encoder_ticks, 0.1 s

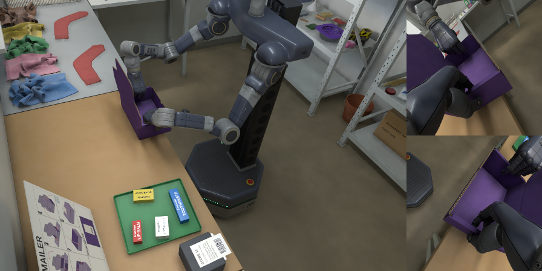R joints 22 53 -43 76 55 -105 -61, 514 -143 51, 3 -29 -96, -1 96 -29, 0, tips 16 37 123, 19 56 123, 6 47 64, -10 43 56, -22 42 51. L joints 16 44 -22 72 62 -101 -69, 518 90 50, 1 -15 -99, 0 99 -15, 0, tips 18 -36 123, 17 -54 122, 7 -46 60, -10 -43 56, -22 -42 51. Torso joints 532. Base. Camera 884 1058 1087, -38 -59 -72, -89 45 10
2303,2651,1563,2912,2675,854,1360,0,16,37,123,19,56,123,6,47,64,-10,43,56,-22,42,51,2227,2546,1798,2871,2756,902,1263,0,18,-36,123,17,-54,122,7,-46,60,-10,-43,56,-22,-42,51,532,0,0,2048

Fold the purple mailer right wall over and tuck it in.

2337,2620,1623,2901,2746,875,1306,0,23,64,110,20,39,115,6,45,63,-10,43,56,-22,42,51,2227,2531,1794,2855,2747,915,1248,0,19,-62,111,21,-35,112,7,-45,62,-10,-44,56,-21,-41,51,531,0,0,2048
